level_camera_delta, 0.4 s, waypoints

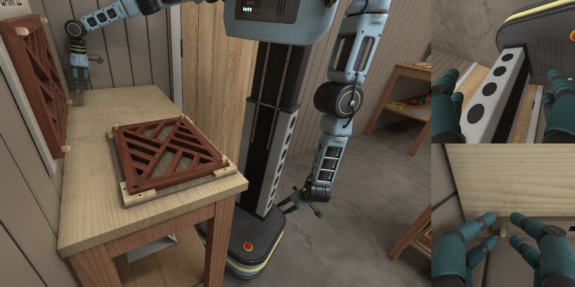R -572 304 927, -13 99 -8, 49 0 -87, 17, tips 19 -17 131, 19 17 131, -19 17 131, -19 -17 131. L 377 657 643, 6 80 60, -81 39 -45, 112, tips 19 66 131, 19 -66 131, -19 -66 131, -19 66 131. Base. Camera 1220, 3 52 85, 100 -6 0

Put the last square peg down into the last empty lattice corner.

R500514500500500500491t500504500i500495500m500495500r500504500 L500500500t500500500r500500500 B500500500
